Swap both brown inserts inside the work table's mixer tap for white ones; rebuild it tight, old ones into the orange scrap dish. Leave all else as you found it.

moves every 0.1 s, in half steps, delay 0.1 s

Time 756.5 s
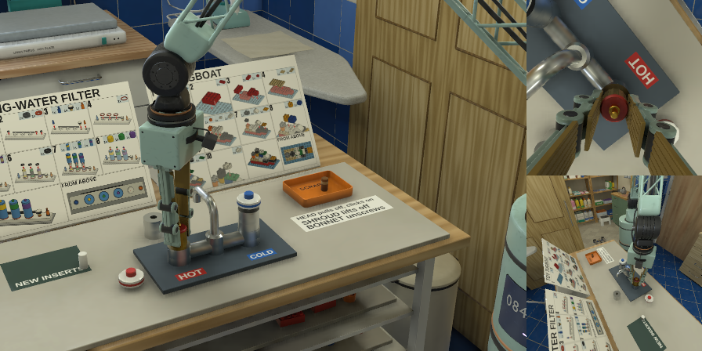C526 R457696583500600500467500405034e533522576

R501498498500502500500
R500500500500506500500
R500500500500534500500
R500500500500564500500
R500502500500582500500
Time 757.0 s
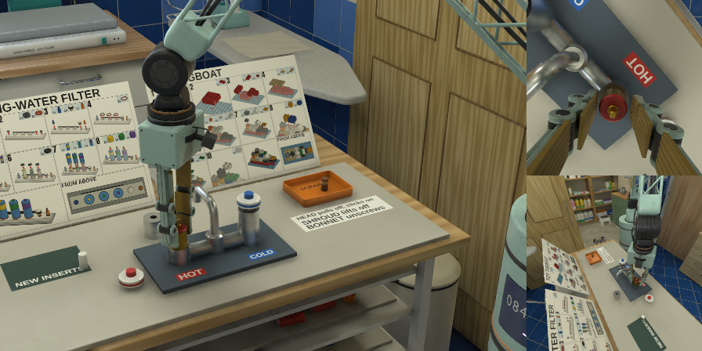C526 R457696583500600500459500409046e534522576

R500500500500584500500
R500500500500584500500
R500500500500584500500
R500500500500584500500
R500500500500584500500
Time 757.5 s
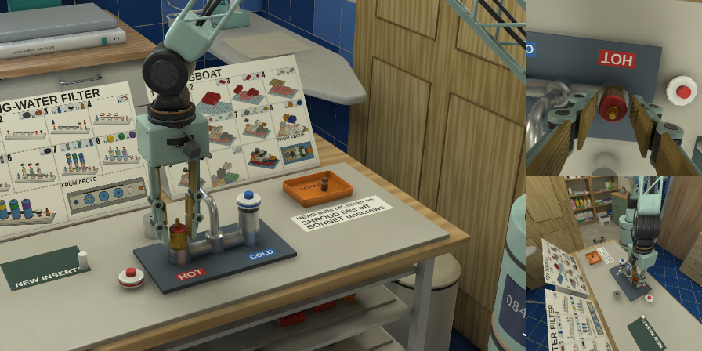C526 R457696583500600500408500460046e534522576

R500500500500584500500
R500500500500584500500
R500500500500584500500
R500500500500584500500
R500502500500584500500
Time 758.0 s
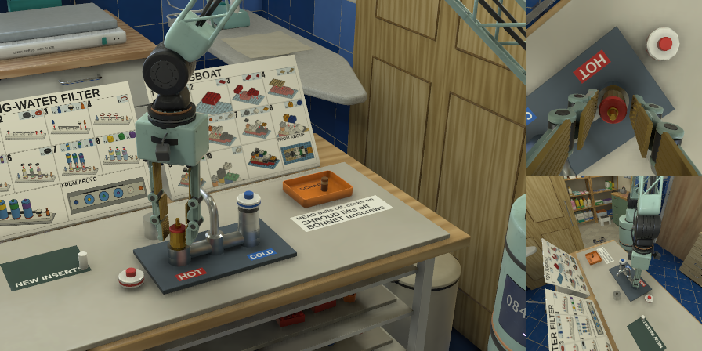C526 R457696583500600500409500541046e534522576

R500502500500582500500
R500500500500582500500
R500500500500584500500
R500500500500584500500
R500500500500584500500
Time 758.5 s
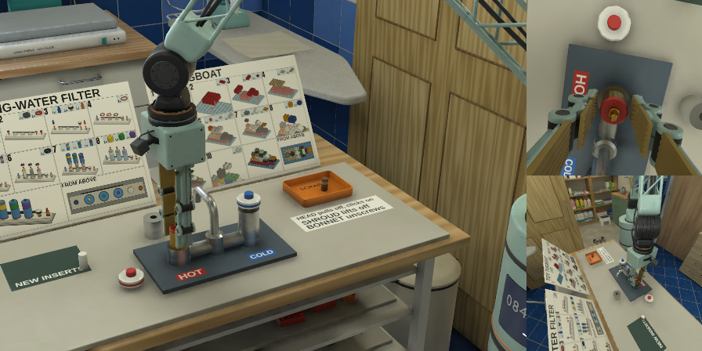C526 R457696583500600500461500592046e533522576

R500500500500584500500
R500500500500584500500
R500500500500584500500
R500500500500584500500
R500500500500582500500
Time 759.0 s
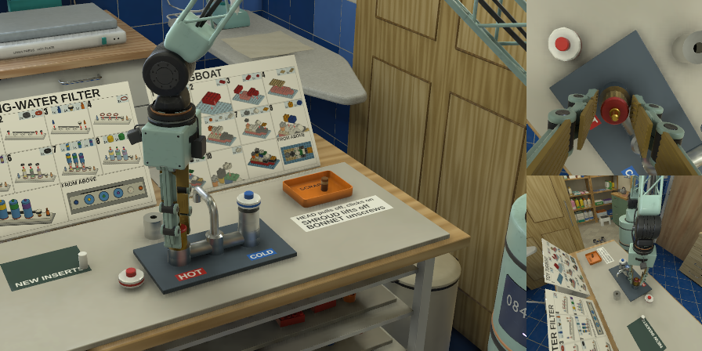C526 R457696583500600500535500594046e533522576

R500500500500582500500
R500500500500584500500
R500500500500584500500
R500502500500584500500
R500500500500584500500
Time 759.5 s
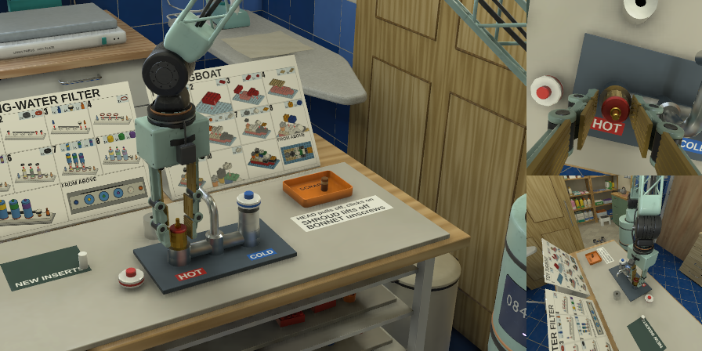C526 R457696583500600500586500552046e533522576

R500500500500584500500
R500500500499584502500
R502502501499584502500
R502500501500582500500
R500500500500582500500
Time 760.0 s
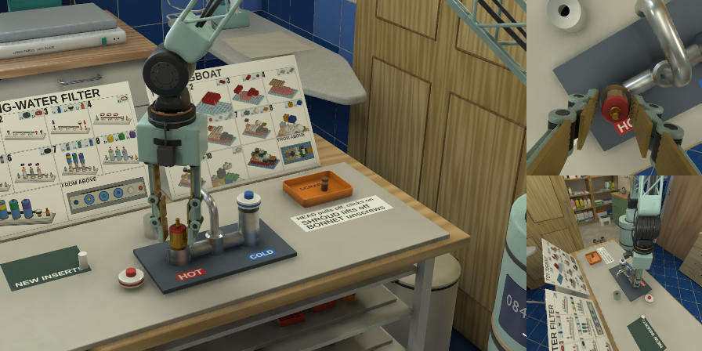C526 R457696583500600500596500472046e533522576

R498500499500584500500
R500500500500584500500
R500500500500572500500
R500500500500540500500
hold
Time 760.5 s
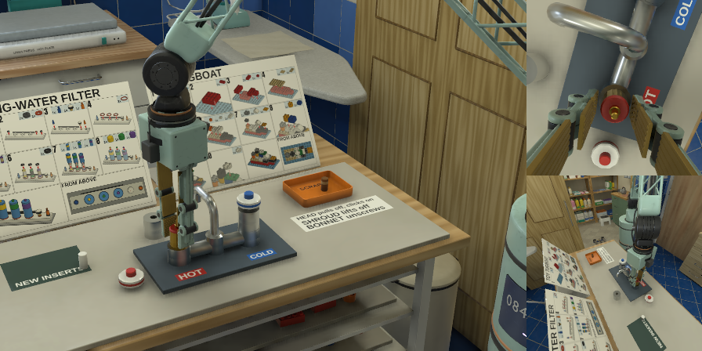C526 R457696583500600500556500417046e533522576

R500500500500500500500
R500500500500500500460
R500500500500500500460
R500500500500500500460
R500500500500500500460
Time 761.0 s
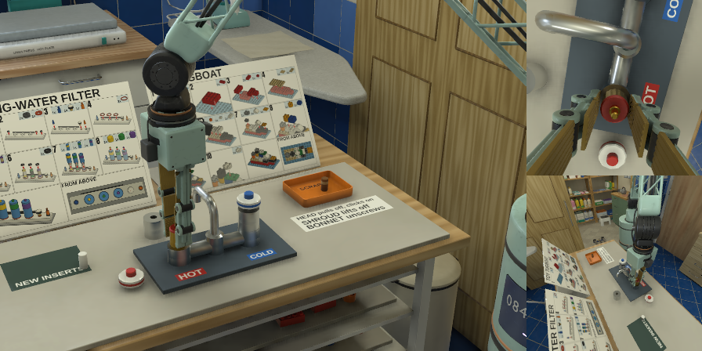C526 R457696583500600500555500416034e533522576

hold
hold
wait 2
R499498502500484500500
R499496502500466500500
R499494502500442500500
